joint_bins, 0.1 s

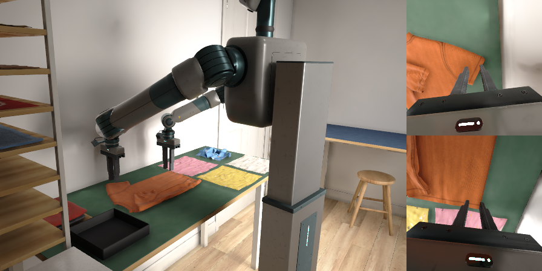R joints 71 11 -106 66 -100 65 -39, 656 -44 817, 0 0 -100, 99 15 0, 32. L joints 56 28 -70 62 63 -78 -52, 700 259 817, 0 -1 -100, 99 11 0, 34. Torso joints 857. Base. Camera -621 980 1396, 68 -69 -24, -71 -71 2

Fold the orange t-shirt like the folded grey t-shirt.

126 127 128 124 128 127 127 64 127 127 128 125 127 130 127 67 128 128 128 128
